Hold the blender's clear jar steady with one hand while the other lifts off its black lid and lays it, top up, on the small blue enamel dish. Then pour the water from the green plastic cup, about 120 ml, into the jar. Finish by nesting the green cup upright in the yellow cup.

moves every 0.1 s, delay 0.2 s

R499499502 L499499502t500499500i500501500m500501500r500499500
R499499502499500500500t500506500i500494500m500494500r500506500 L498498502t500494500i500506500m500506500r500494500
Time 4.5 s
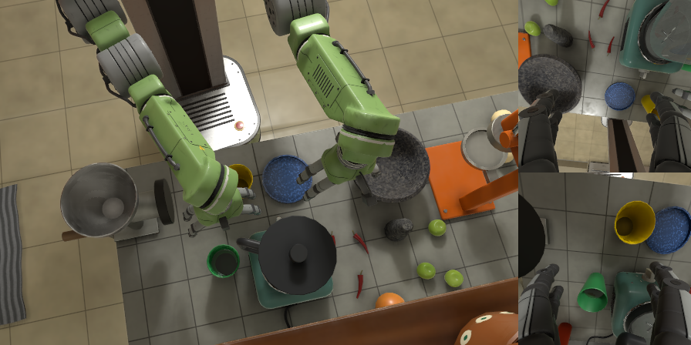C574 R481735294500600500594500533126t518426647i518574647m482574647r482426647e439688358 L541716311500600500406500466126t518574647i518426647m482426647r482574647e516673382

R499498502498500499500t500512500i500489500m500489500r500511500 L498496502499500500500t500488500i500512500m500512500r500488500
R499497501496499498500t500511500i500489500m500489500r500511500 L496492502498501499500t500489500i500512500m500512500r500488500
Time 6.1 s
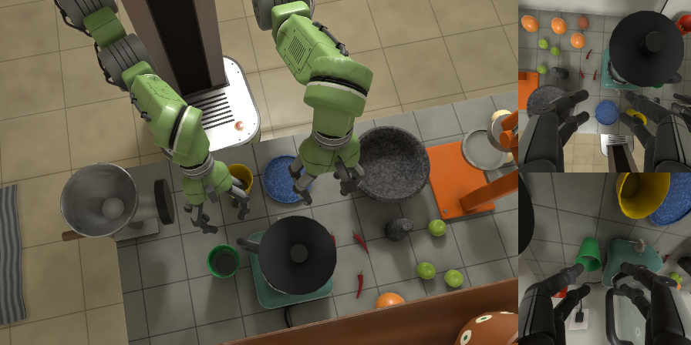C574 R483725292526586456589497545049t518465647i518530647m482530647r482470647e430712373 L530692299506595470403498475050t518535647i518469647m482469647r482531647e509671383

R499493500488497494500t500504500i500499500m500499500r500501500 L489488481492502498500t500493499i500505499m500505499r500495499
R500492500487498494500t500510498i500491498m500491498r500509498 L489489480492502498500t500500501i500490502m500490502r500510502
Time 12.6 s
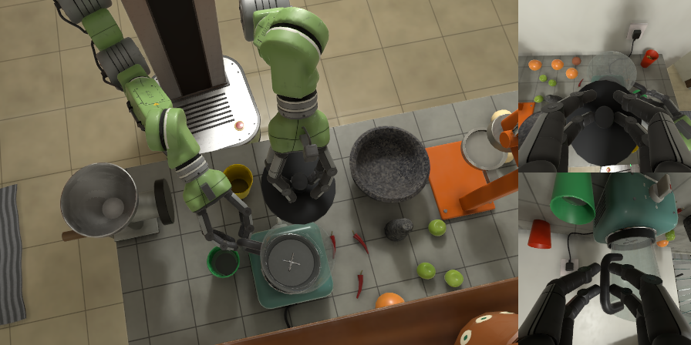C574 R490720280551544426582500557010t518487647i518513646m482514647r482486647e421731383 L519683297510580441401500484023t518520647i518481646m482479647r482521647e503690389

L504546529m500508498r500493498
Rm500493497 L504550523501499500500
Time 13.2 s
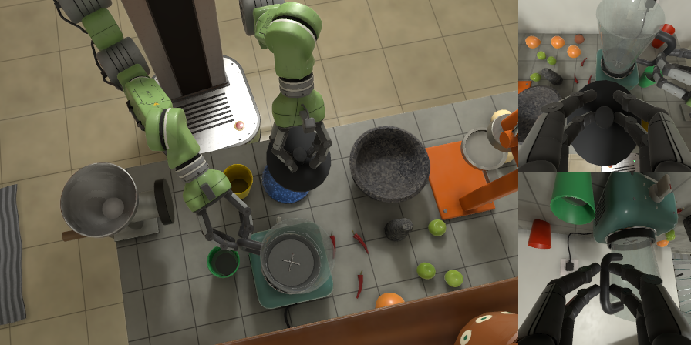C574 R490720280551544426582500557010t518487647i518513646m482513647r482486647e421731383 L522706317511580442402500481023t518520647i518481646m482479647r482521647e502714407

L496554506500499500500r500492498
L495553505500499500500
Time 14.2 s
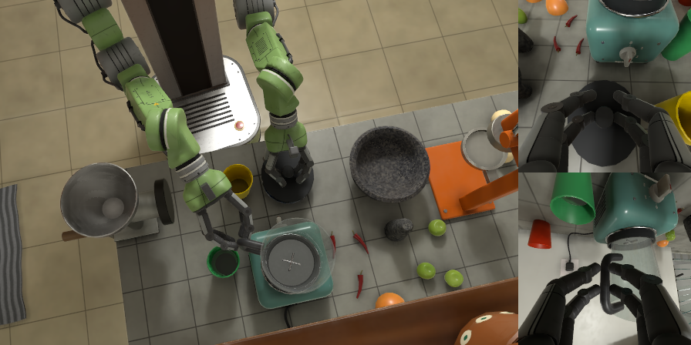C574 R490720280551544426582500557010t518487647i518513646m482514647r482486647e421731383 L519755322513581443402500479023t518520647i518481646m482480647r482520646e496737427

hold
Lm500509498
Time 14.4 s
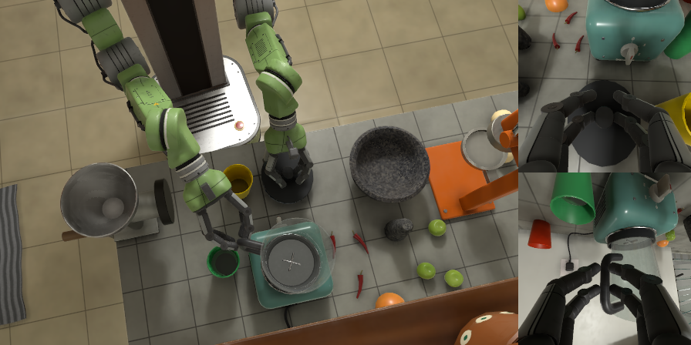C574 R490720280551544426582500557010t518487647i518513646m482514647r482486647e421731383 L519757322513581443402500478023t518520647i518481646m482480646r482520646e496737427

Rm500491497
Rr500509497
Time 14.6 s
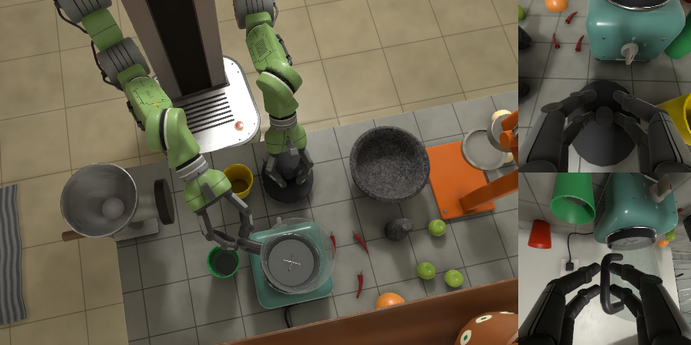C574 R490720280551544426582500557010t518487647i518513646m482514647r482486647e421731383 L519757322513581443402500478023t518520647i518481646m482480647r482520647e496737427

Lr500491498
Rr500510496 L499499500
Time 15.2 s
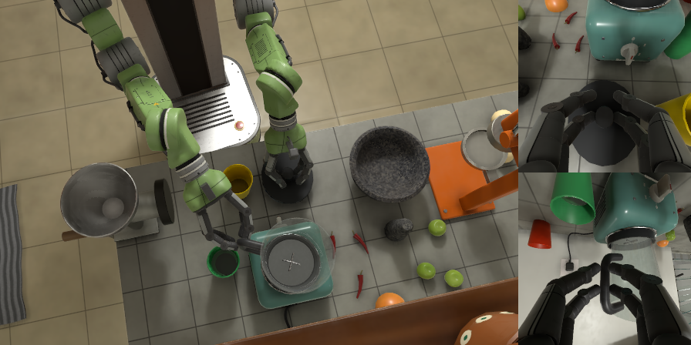C574 R490720280551544426582500557010t518487647i518513646m482514647r482486647e421731383 L519757322513581443402500478023t518520647i518481646m482480647r482520647e496737427

L500501501m500508497
Rm500490496 L500503501
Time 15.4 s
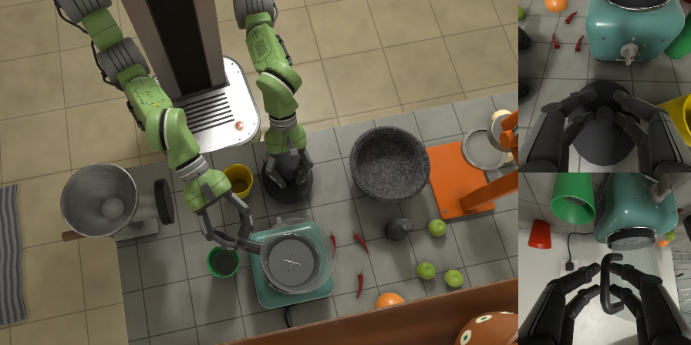C574 R490720280551544426582500557010t518487647i518513646m482514647r482487647e421731383 L519757322513581443402500478023t518520647i518481646m482480647r482520647e496737427

L500504501
L500504501r500492497
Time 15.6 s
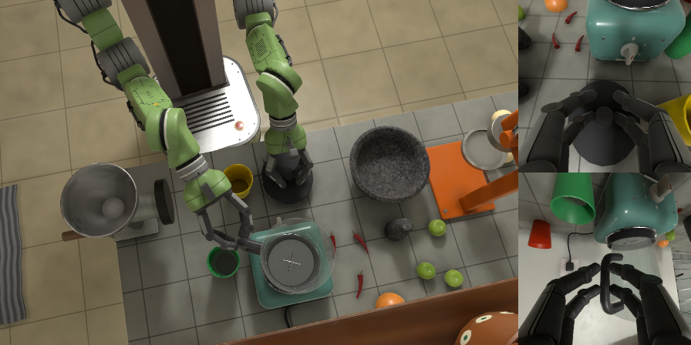C574 R490720280551544426582500557010t518487647i518513646m482514647r482487647e421731383 L519757322513581443402500478023t518520647i518481646m482480647r482520647e496737427

L500504501
L500505501
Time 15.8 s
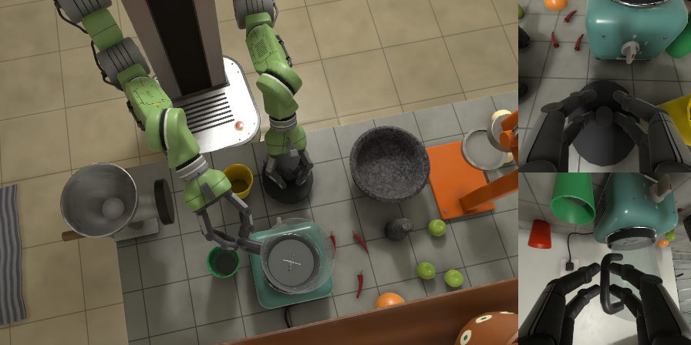C574 R490720280551544426582500557010t518487647i518513646m482513647r482486647e421731383 L519758322513581443402500478023t518520647i518481646m482480647r482520647e496738427

L500505501m500509497
Rr500511496 L500505501
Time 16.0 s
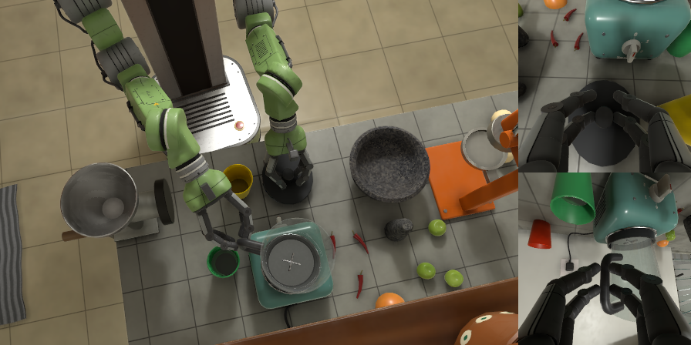C574 R490720280551544426582500557010t518487647i518513646m482513647r482486647e421731383 L519759322513581443402500478023t518520647i518481646m482480647r482520647e496738427

L499504501
L499504501
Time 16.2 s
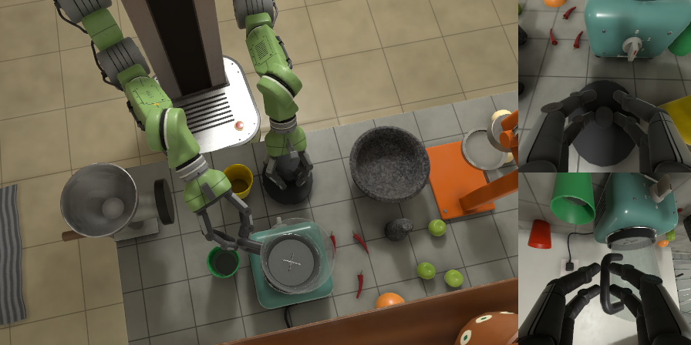C574 R490720280551544426582500557010t518487647i518513646m482513647r482486647e421731383 L519760322513581443402500478023t518520647i518481646m482480647r482520646e496738428

hold
L500499501
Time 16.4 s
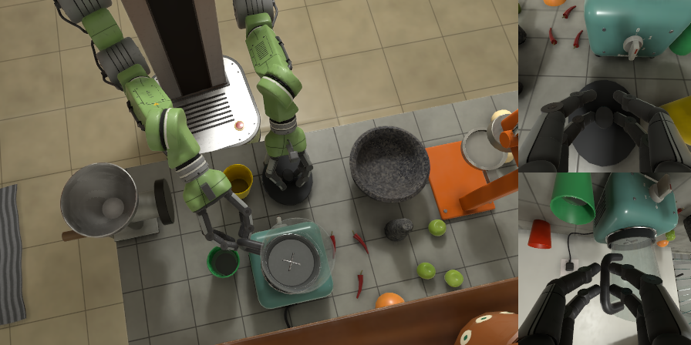C574 R490720280551544426582500557010t518487647i518513646m482514647r482487647e421731383 L519761322513581443402500478023t518520647i518481646m482480646r482520646e496739428

L500499501
hold
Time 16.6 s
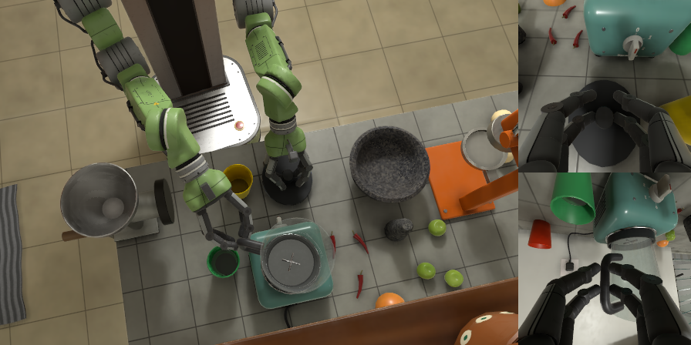C574 R490720280551544426582500557010t518487647i518513646m482514647r482487647e421731383 L519761322513581443402500478023t518520647i518481646m482480646r482520646e496739428

Rm500489496
hold
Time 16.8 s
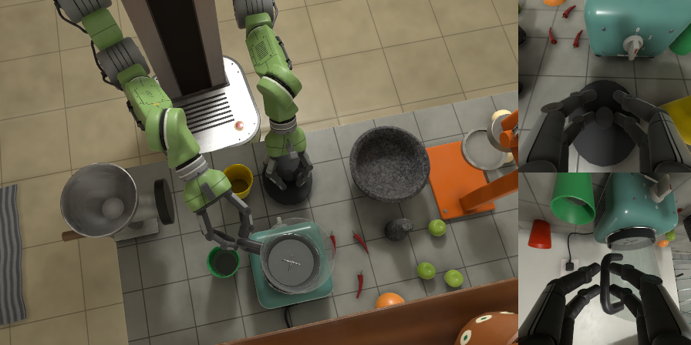C574 R490720280551544426582500557010t518487647i518513646m482513647r482487647e421731383 L519761322513581443402500478023t518520647i518481646m482480646r482520646e496738428

Lm500508498
Rm500490496 Li500499500r500493498
Rt500494500i500506500m500496497r500505496 Lt500506500i500494500m500501498r500499499
Rt500491500i500509500m500500497r500500496 Lt500508500i500492500m500498498r500502499
Rm500502497r500499497 Lm500497499r500503499
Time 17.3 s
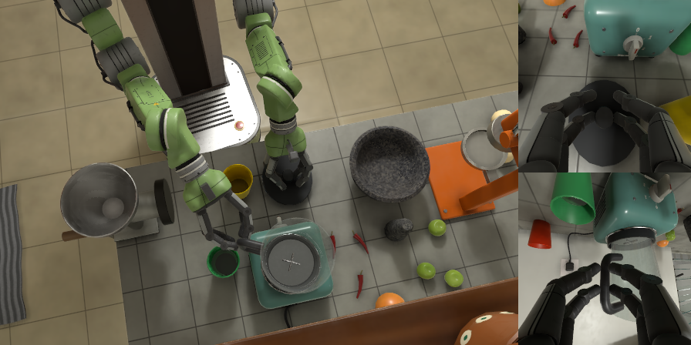C574 R490720280551544426582500557010t518487647i518513646m482513647r482487647e421731383 L519761322513581443402500478023t518520647i518480646m482480646r482520646e496739428

Rm500503498r500498498 Lm500497499r500504499
Rm500504500r500497500 Lm500496501r500504500
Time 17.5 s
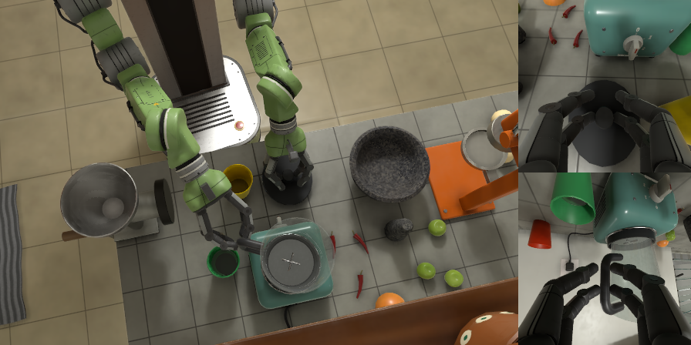C574 R490720280551544426582500557019t518482647i518517646m482514646r482486645e421731383 L519761322513581443402500478032t518524647i518476647m482479645r482521646e496739428

Rm500505502r500496501 Lm500495501r500504501
Rm500505502r500495502
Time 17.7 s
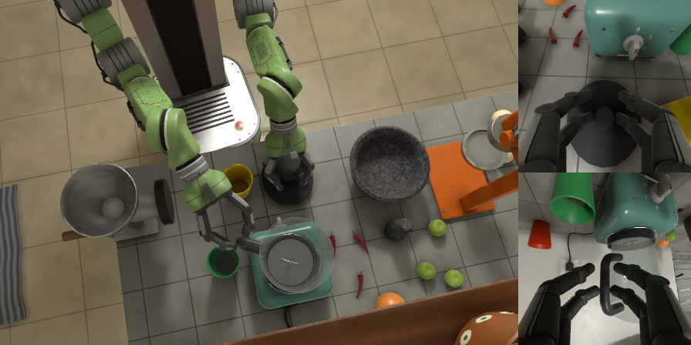C574 R490720280551544426582500557027t518479647i518521646m482516644r482485644e421731383 L519761322513581443402500478038t518527647i518473647m482477645r482523645e496739428

Rm500504502r500496502 Lm500498501r500502501
Rr500497502
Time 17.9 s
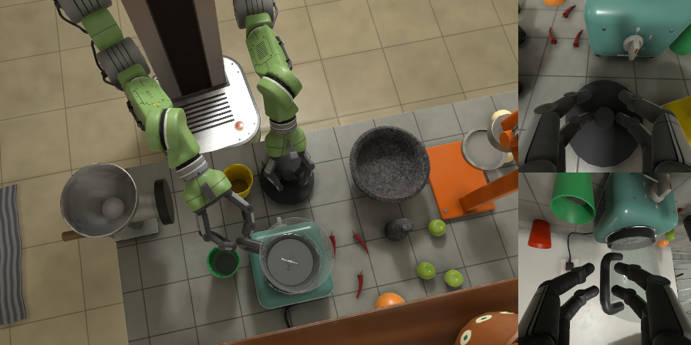C574 R490720280551544426582500557027t518478647i518522646m482518645r482483644e421731383 L519761322513581443402500478039t518527647i518473647m482475646r482525645e496739428

hold
Rt500499500r500499501 Lm500499500r500501500
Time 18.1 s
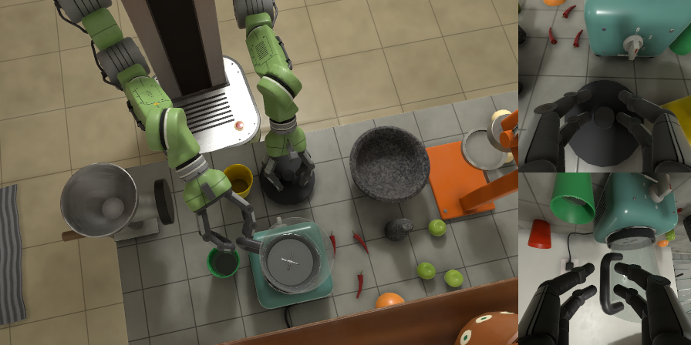C574 R490720280551544426582500557028t518478647i518522646m482522646r482479646e421731383 L519761322513581443402500478039t518527647i518473647m482473647r482527646e496739428

R498499502t500494500i500506500m500506500r500494500 L499498502t500506500i500494500m500494500r500506500
R497497504t500488500i500512500m500512500r500488500 L499495503
R495495508t500484500i500516500m500516500r500484500 L499491504
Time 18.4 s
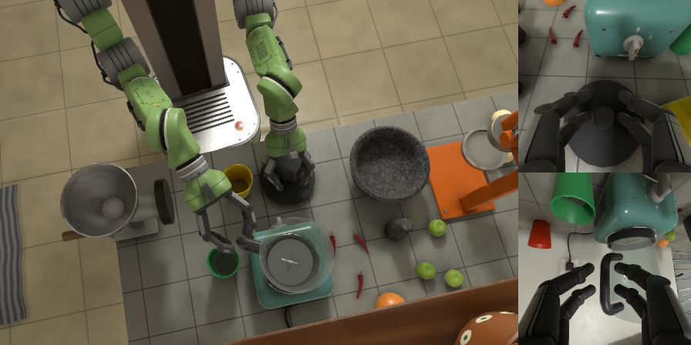C574 R490720280551544426582500557028t518478647i518522646m482522646r482478647e421731383 L519761322513581443402500478039t518528647i518472647m482472647r482527646e496739428

R493494511t500483500i500518500m500518500r500482500 L499486505t500501500i500498500
R491496513502500501500t500487500i500515500m500515500r500485500 L502482508500499500500
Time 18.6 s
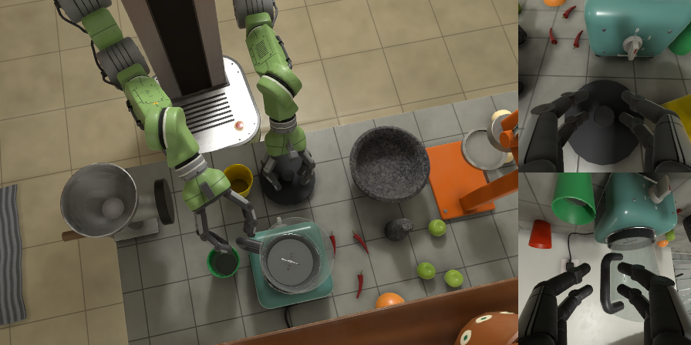C574 R490720281551544426582500557043t518470647i518529646m482529647r482471647e421731383 L519760322513581443402500478049t518533647i518468647m482468647r482532646e496738428

R489498515504501502500 L507479512499498500500
R490504514506502503500 L514479517499496500500
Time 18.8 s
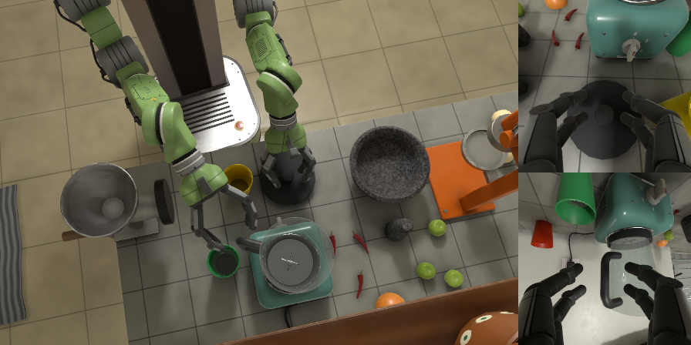C574 R488719283551544426582500557065t518459647i518540647m482540647r482460647e420731384 L519757323513581443402500478050t518533647i518467647m482467647r482532646e496738428

R492512511508502505500 L521480520499494500500
R494519507511503507500t500499500 L528481522500492500500
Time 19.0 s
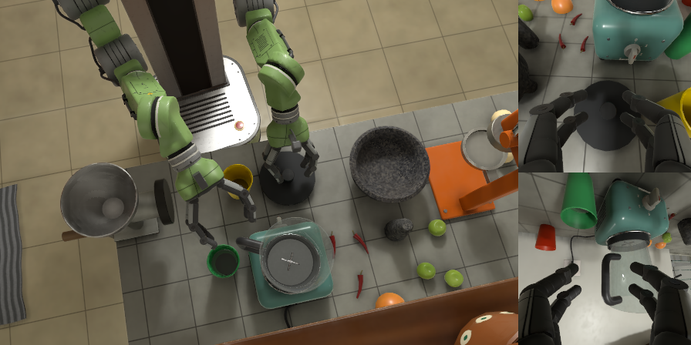C574 R486719286550547427583499556075t518455647i518546647m482546647r482455647e420731385 L521753326514580442403500476050t518533647i518467647m482467647r482533646e496737429

R496524504513503508500 L534484524500490500500
R497526500514504508500 L537486526499490499500
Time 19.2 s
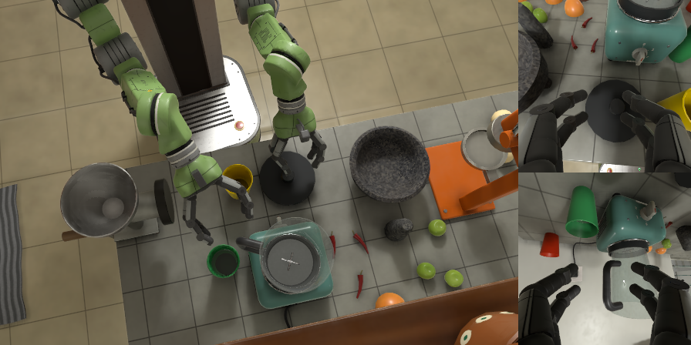C574 R484722288547553430584499555076t518454647i518546647m482546647r482454647e420731386 L526749330516580442404500472050t518533647i518467647m482467647r482533646e497737430

R497527497515504508500 L538488527499490499500
R494526494515504509500 L537488526499489499500
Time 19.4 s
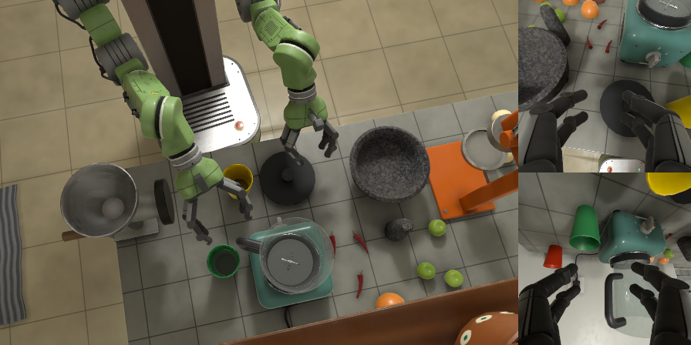C574 R483728288542562434585499553077t518454647i518546646m482546647r482454647e421730385 L533746335521580444406500465050t518533647i518467647m482467647r482533646e498736432

R491523490514504509500 L536488525500489500500
R489519488512503507500 L532489523500491500500
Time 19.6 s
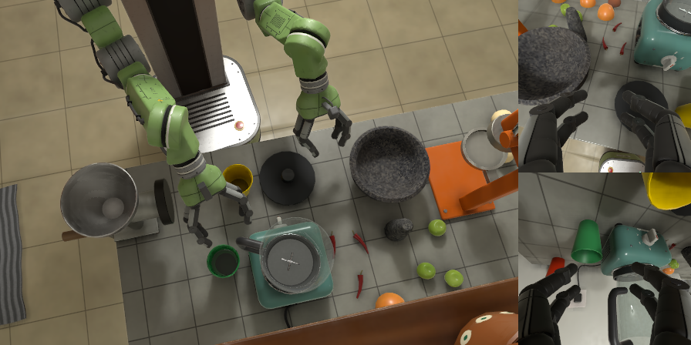C574 R483732288538569438586498550077t518454647i518546646m482546647r482454647e422728382 L539744339524579444408500461050t518533647i518467647m482467647r482533646e499736434

R489515487511503506500 L527490520500493499500
R490511489508502505500 L519492514500494499500
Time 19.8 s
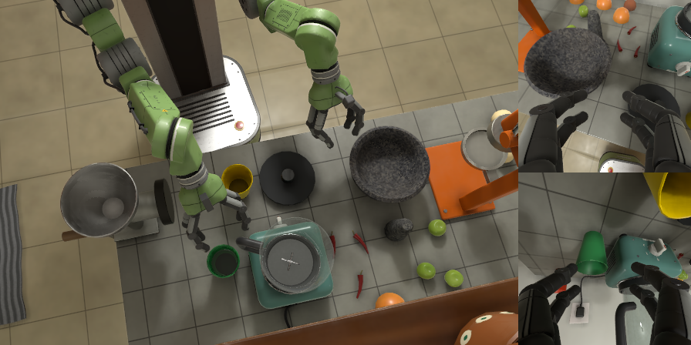C574 R481739285530579446588499547077t518454647i518546646m482546647r482454647e424725378 L549741345529579446412499452050t518533647i518467647m482467647r482533646e500736435

R493506492505502503500 L512495510500496499500
R495504496 L506497506
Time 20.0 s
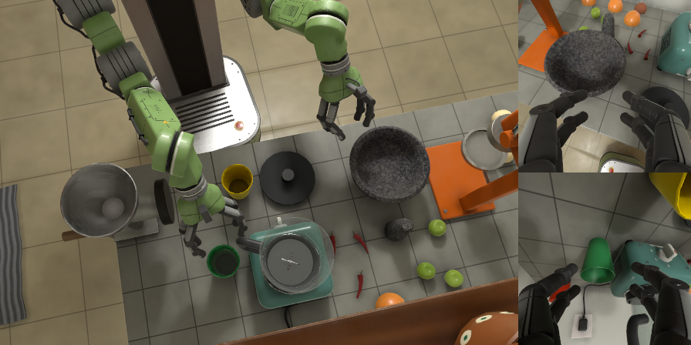C574 R479741283527583450589499546077t518454647i518546646m482546647r482454647e425722374 L553740348531579447414499449050t518533647i518467647m482467647r482533646e501735435

R497500499501500501500 L502498503500499500500
hold
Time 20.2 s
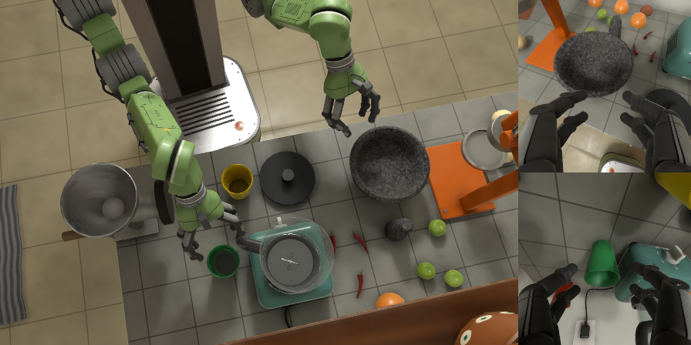C574 R478743281524585454590499545077t518454647i518546646m482546647r482454647e426720372 L557739351533579448416500446050t518533647i518467647m482467647r482533646e502735436

R499498501500500500500
hold
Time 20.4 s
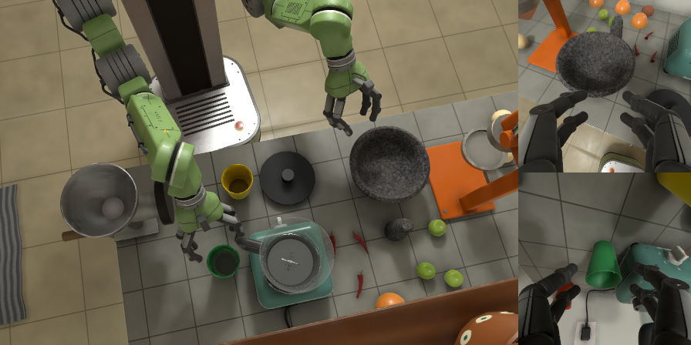C574 R477743281523586454589500545077t518454647i518546646m482546647r482454647e426719371 L557739351533579448416500446050t518533647i518467647m482467647r482533646e502735436

hold
R499503501
R499508501
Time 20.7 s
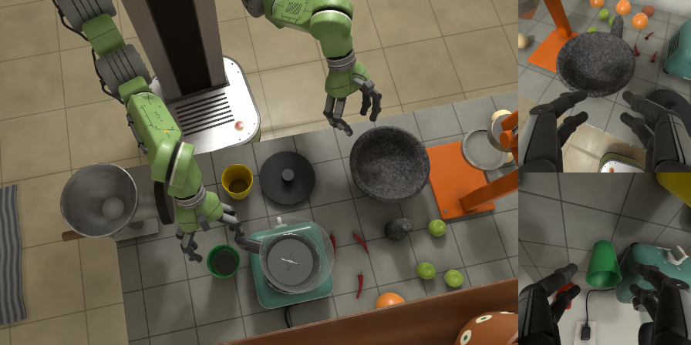C574 R477743281523586454589500545077t518454647i518546646m482546647r482454647e426719371 L557739351533579448416500446050t518533647i518467647m482467647r482533646e502735435

R499515501501500500500
R499519500502499501500
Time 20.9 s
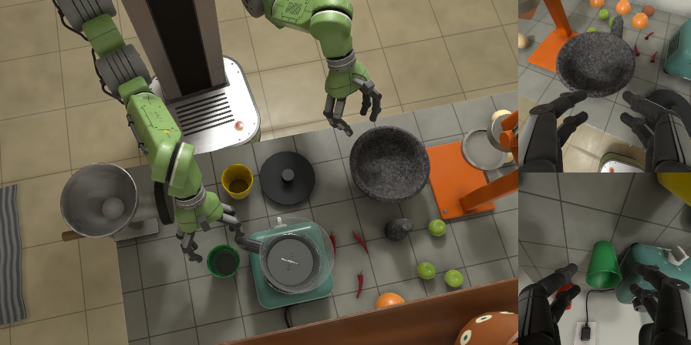C574 R477744281523586454589500545077t518454647i518546646m482546647r482454647e426719371 L557739351533579448416500446050t518533647i518467647m482467647r482533646e502735435

R499521499
R500520496501497500500
